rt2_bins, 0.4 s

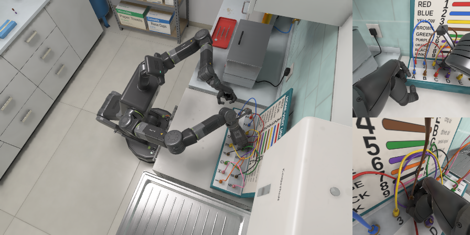R 745 -75 72, 38 21 -90, 55 -84 3, 1, tips 17 35 107, 19 58 109, 7 45 62, -10 44 56, -22 42 50. L 583 78 139, 28 -52 -81, -90 -44 -3, 14, tips 17 -26 106, 18 -68 108, 6 -43 74, -10 -40 66, -21 -39 60. Base. Camera 592 -551 1222, -21 38 -90, 93 36 -7

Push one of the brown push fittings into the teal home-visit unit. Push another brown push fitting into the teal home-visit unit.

0 126 127 124 112 153 127 254 128 128 128 128 128 128 128 128 128 128 128 128 128 128 128 128 128 128 128 128 128 218 128 128 128 128 128 128 128 128 128 128 128 128 128 128 128 128 128 128
